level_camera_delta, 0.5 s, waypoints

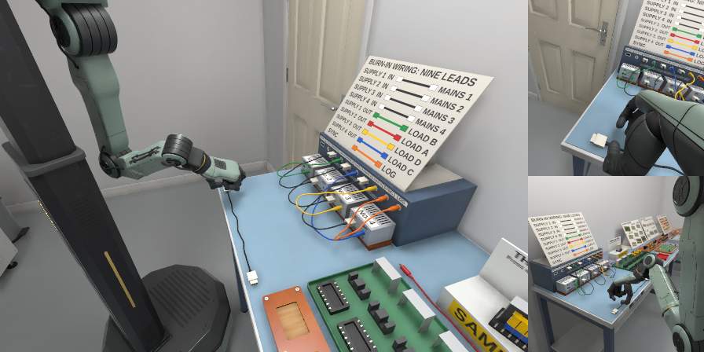R -150 506 752, -8 94 34, 97 -1 23, 15, tips 22 32 129, 23 81 131, 8 53 90, -13 48 79. Base. Camera 547, -2 53 85, 100 4 0

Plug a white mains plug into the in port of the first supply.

R491509503501496500501t500500501i500500500m500500500r500501500 B500500500
